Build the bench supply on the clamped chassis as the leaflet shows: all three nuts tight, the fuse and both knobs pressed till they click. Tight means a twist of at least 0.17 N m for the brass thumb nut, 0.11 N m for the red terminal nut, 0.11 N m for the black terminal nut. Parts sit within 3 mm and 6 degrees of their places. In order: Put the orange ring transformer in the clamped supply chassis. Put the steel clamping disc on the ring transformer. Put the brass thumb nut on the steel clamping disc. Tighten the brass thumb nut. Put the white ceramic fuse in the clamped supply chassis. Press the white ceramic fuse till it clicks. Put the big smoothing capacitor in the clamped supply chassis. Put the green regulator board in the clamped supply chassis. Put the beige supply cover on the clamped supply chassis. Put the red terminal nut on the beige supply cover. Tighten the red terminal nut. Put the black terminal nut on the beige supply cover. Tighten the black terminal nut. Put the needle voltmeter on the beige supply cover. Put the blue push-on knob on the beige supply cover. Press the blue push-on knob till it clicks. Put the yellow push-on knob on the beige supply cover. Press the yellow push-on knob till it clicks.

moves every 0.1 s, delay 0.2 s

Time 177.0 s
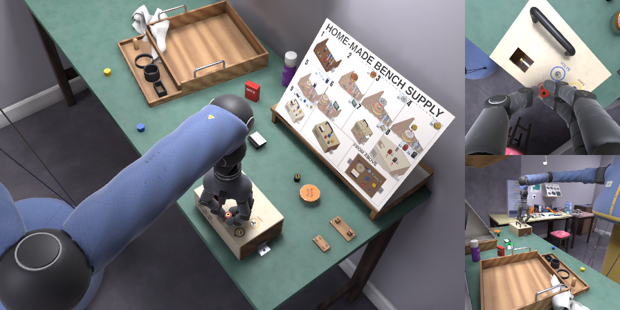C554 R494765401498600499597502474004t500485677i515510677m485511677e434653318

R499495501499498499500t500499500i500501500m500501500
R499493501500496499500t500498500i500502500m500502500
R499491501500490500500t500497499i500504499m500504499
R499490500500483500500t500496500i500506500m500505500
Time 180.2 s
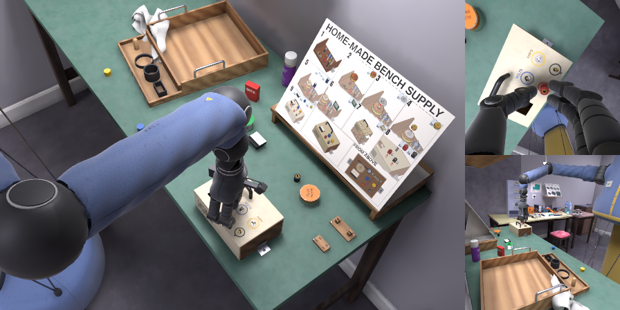C554 R495762402498600499472499404019t500478677i515519678m485520678e437631325

R497500500500451500500
R498502500501450501500
R497505500501452501500
R498505500500467500500e502498503
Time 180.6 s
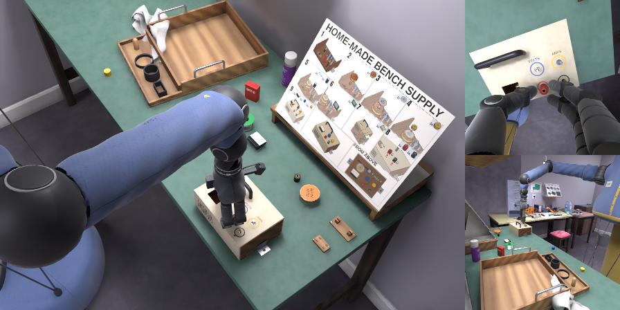C554 R494762402499600499542499409019t500478677i515519678m485520678e437627326

R498504500500486500500e502499503
hold
hold
R499498501
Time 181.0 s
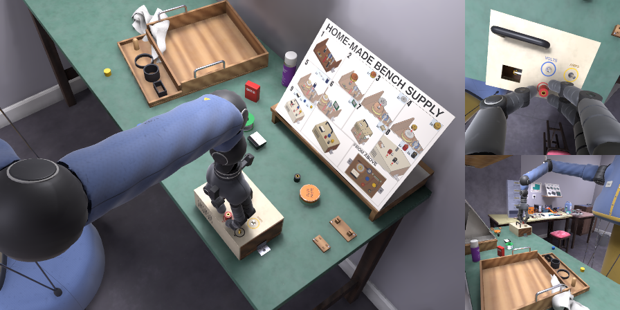C554 R494764402498600499574501432019t500478677i515519678m485520678e437626327

hold
Rt500503500i500497500m500498500
Rt500505500i500494500m500495500
R499499501500501499500t500505500
Rt500505500i500494500m500495500
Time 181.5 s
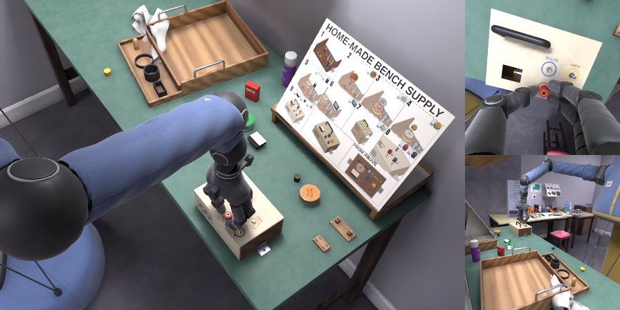C554 R494765402498600499574501432014t500481677i515517679m485518678e438626327

Rt500503500i500494500m500495500
R499498501500501500500t500500499i500494500m500495500
R499498501500503500500t500503499i500498499m500499500
R499499501500508500500t500507498i500497498m500497499
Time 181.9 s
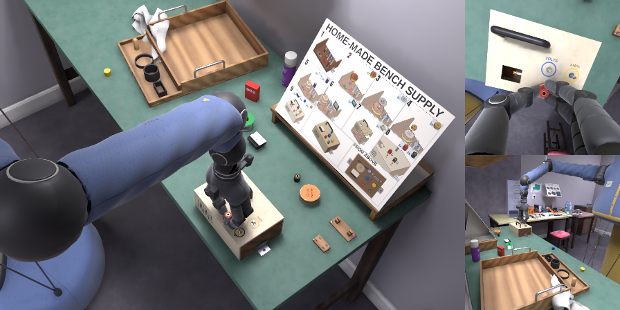C554 R494765402499600499573500431007t500483677i515511679m485514679e437626327

R499499501500514500500t500510496i500496497m500495497
R499498501499527499500t500510496i500494497m500493497
R500498501499540499500t500510496
R500498501500547499500e500511497
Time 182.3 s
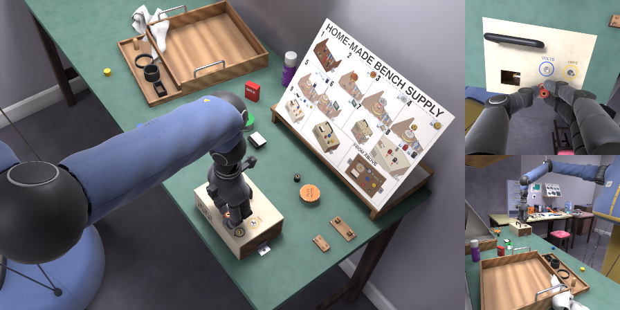C554 R494765402499600499555500417004t500485676i515510678m485513678e437628326

R501498501500549499500
R501498501500550500500
R501498501500550500500e500510498
R500498500500549499500
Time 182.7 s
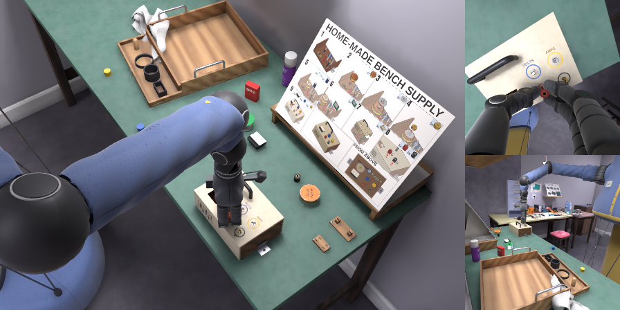C554 R495765402499600499488499401004t500486676i515510678m485513678e437633325

R500498500499549499500
R500498500499550500500e501510499
R500498500500549500500
R500498500500549499500
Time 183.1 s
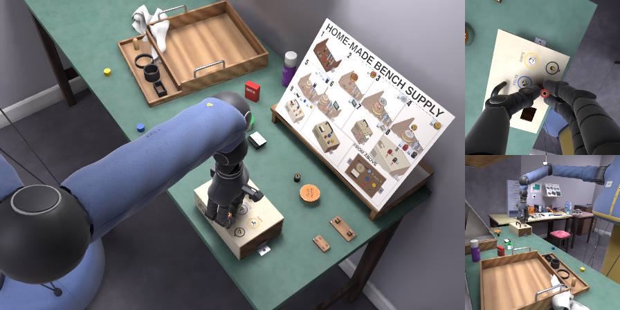C554 R495765402498600499425498434004t500486676i515511678m485513678e437636324

R499498500499549499500e499509497
R499498500499549499500t500508497m500492497
R499498500500549499500
R499498500500550499500e499509498
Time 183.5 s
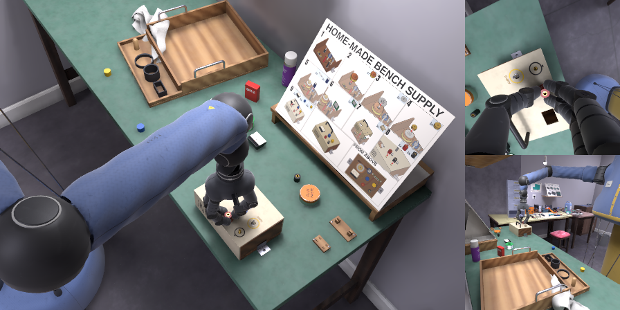C554 R495765401499600499401499490004t500486676i515511678m485513678e436639322

R498498500500550500500
R499498501500549500500
R499498501500549499500e499507498
R498498501500549499500
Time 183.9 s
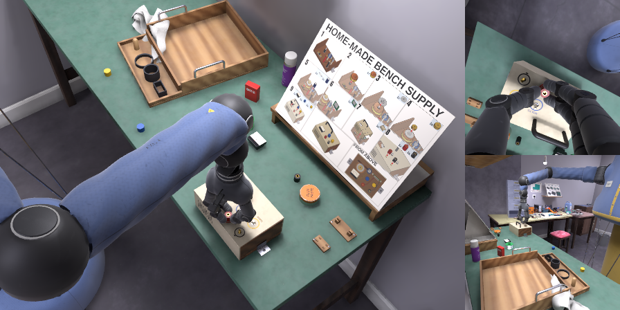C554 R495765400499600499425499566004t500486676i515511678m485513678e435643320

R498498501500550499500
R499498501500550500500
R499498501500549500500e500506501
R499498502500549499500
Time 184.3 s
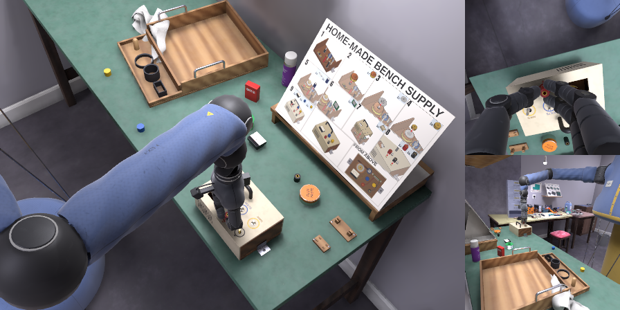C554 R494765400499600499487501599003t500486677i515511678m485513678e434646319

R499498502500549499500
R499498502500550500500
R499498502500549500500
R499499502499549499500e501504500
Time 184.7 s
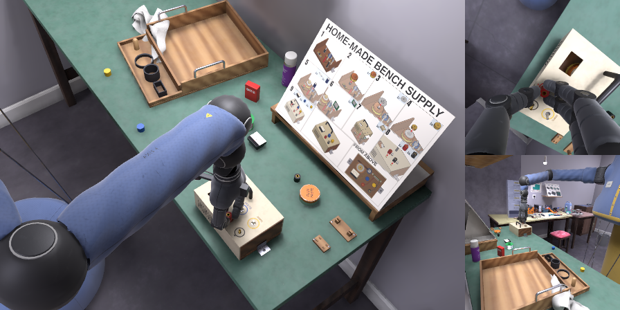C554 R494765400499600499556501583003t500485677i515510678m485512678e434649319

R499498502499550499500
R500498503500550499500
R500499502500549499500
R500498502500549499500e501504500
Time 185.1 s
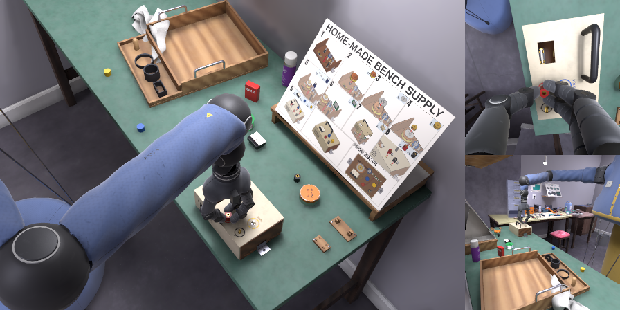C554 R494765401499600499597501525003t500485677i515510678m485512678e434651318

R500498502500537500500
R500498501500518500500
hold
hold
